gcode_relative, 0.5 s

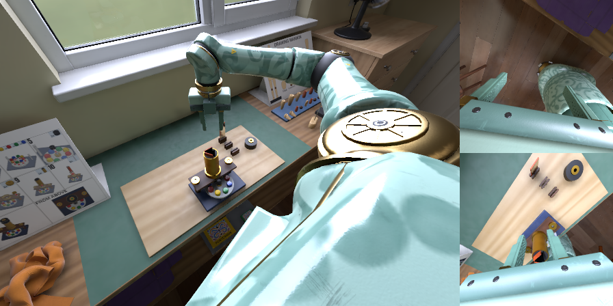R 442 -378 944, -1 1 -100, -77 -63 0, 41. L 243 297 673, 0 0 -100, 0 -100 0, 110. Base. Head -52 49. Camera 130 -62 1327, 40 -52 -76, -79 -61 0

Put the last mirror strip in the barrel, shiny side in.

T1 G91 G1 X53.0 Y-90.4 Z-52.3 A-0.4 B-0.6 C26.4 S41.0
